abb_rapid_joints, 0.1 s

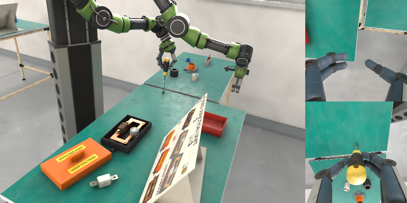R joints -90 40 46 -37 -70 -110, 149 423 182, 0 0 -100, -89 -46 0, 28, tips 0 -24 146, 12 19 147, -12 22 147. L joints 42 34 45 -41 -73 -93, 473 664 110, 0 0 -100, -48 88 0, 37, tips 0 28 129, 12 -27 131, -12 -26 131. Torso joints 838. Base. Camera 1146 -436 685, -69 54 -49, 59 81 6
T_ROB_R: MoveAbsJ [-89.6,39.8,46.5,-37.4,-69.5,-109.7], vmax, fine, tool0;
T_ROB_R: g_MoveTo 27.6;
T_ROB_R: Set_thumb [0.0,-23.9,145.7];
T_ROB_R: Set_index [11.5,19.1,146.6];
T_ROB_R: Set_middle [-11.5,22.5,146.5];
T_ROB_L: MoveAbsJ [41.7,33.7,45.2,-40.9,-73.0,-92.6], vmax, fine, tool0;
T_ROB_L: g_MoveTo 37.3;
T_ROB_L: Set_thumb [0.0,27.9,129.3];
T_ROB_L: Set_index [11.5,-26.5,130.6];
T_ROB_L: Set_middle [-11.5,-26.4,130.6];
Set_torso [837.9];
Set_base [0.0,0.0,0.0];

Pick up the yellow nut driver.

T_ROB_R: g_MoveTo 11.1;
T_ROB_R: Set_thumb [0.0,-19.4,144.7];
T_ROB_R: Set_index [11.5,17.2,146.1];
T_ROB_R: Set_middle [-11.5,20.3,146.2];
T_ROB_L: g_MoveTo 37.0;
T_ROB_L: Set_thumb [0.0,28.1,129.1];
T_ROB_L: Set_index [11.5,-27.0,130.5];
T_ROB_L: Set_middle [-11.5,-26.9,130.5];
Set_base [0.0,-0.1,0.0];
